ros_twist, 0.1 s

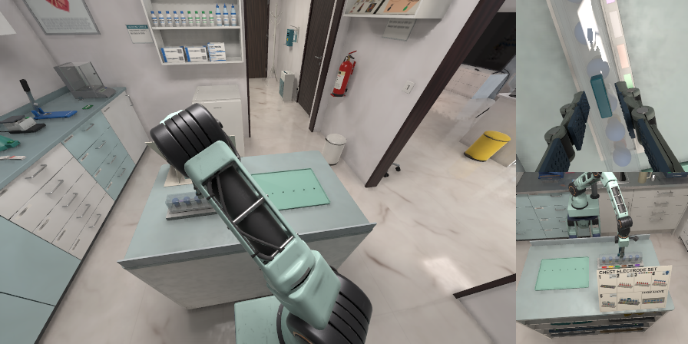R 547 296 984, -1 0 -100, 100 0 -1, 36. Base. Camera 2 122 1572, 72 -11 -68, -16 -99 0

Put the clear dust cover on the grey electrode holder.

twist: {linear: {x: 0.000, y: 0.000, z: 0.010}, angular: {x: 0.00, y: 0.00, z: 0.00}}
gripper: {position: 0.036}
cmd_vel: {linear: {x: 0.000, y: 0.000}, angular: {z: 0.00}}
